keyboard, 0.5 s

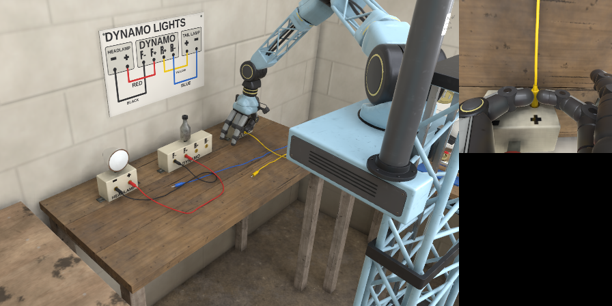R 81 805 1581, -10 99 -1, -67 -8 -74, 3, tips 0 -15 156, 30 95 176, 0 12 159, -30 97 175. Base. Camera 1692, 1 50 87, 100 -3 0

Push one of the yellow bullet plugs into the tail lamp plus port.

> d4 r4 s2 z6 thumb 0 -8 2 middle 0 12 5 ring 0 2 0
